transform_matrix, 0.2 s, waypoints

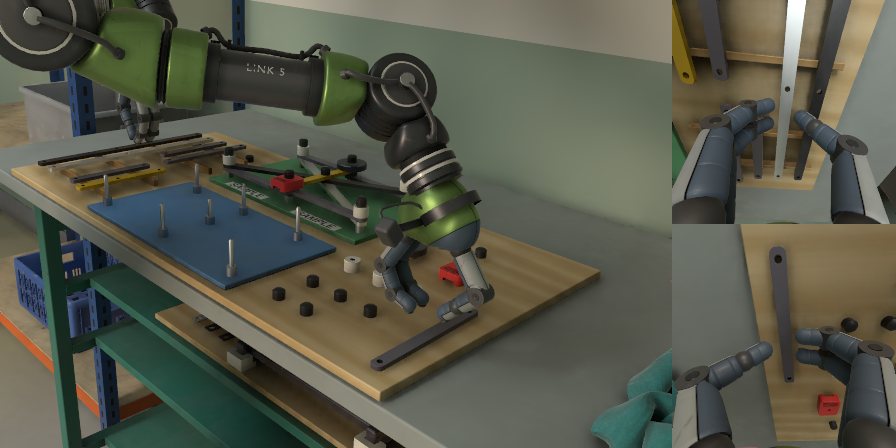R 420 -530 45, -1 0 -100, -5 100 0, 22, tips 0 -20 129, 12 19 131, -12 19 131. L 512 244 65, 0 0 -100, 0 100 0, 21, tips 0 20 146, 12 -18 147, -12 -18 147. Base. Camera -155 -964 429, 65 66 -37, 72 -69 4
right matrix: -0.999 -0.045 -0.007 0.420 -0.045 0.999 0.001 -0.530 0.007 0.001 -1.000 0.045; gripper: 0.022; thumb: 0.000 -0.020 0.129; index: 0.012 0.019 0.131; middle: -0.012 0.019 0.131
left matrix: -1.000 0.003 0.004 0.512 0.003 1.000 -0.004 0.244 -0.004 -0.004 -1.000 0.065; gripper: 0.021; thumb: 0.000 0.020 0.146; index: 0.012 -0.018 0.147; middle: -0.012 -0.018 0.147
base: 0.000 0.000 0.000

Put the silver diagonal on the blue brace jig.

right matrix: -0.999 -0.045 -0.007 0.420 -0.045 0.999 0.001 -0.529 0.007 0.001 -1.000 0.045
left matrix: -1.000 0.003 0.005 0.512 0.003 1.000 -0.005 0.244 -0.005 -0.005 -1.000 0.063; index: 0.012 -0.018 0.146; middle: -0.012 -0.018 0.146
